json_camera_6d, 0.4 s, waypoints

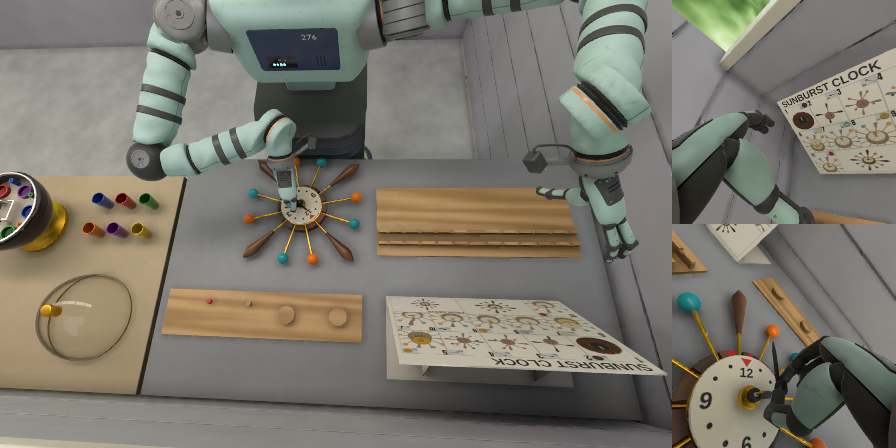R -109 -58 889, 6 36 93, 3 93 -36, 4, tips 15 26 90, 15 49 91, 5 38 53. L 371 1 531, 6 35 93, -57 -75 32, 81, tips 13 28 92, 18 -107 92, 4 -108 93. Base. Camera 1619, -6 -35 -93
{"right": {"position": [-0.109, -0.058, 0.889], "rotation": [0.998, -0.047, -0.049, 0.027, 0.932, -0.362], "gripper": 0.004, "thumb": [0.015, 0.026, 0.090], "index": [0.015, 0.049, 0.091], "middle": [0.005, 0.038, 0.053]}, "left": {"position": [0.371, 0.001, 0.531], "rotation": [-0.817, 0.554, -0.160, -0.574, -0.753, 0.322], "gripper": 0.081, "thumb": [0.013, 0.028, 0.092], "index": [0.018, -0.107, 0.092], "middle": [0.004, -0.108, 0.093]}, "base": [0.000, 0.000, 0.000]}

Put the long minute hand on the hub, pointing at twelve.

{"right": {"position": [-0.102, -0.066, 0.892], "rotation": [0.998, -0.042, -0.050, 0.022, 0.933, -0.360], "gripper": 0.000, "thumb": [0.015, 0.028, 0.089], "index": [0.015, 0.047, 0.090], "middle": [0.005, 0.037, 0.056]}, "left": {"position": [0.369, 0.001, 0.530], "rotation": [-0.819, 0.550, -0.164, -0.571, -0.755, 0.322], "gripper": 0.081, "thumb": [0.013, 0.029, 0.092], "index": [0.018, -0.107, 0.092], "middle": [0.004, -0.108, 0.093]}, "base": [0.000, 0.000, 0.000]}
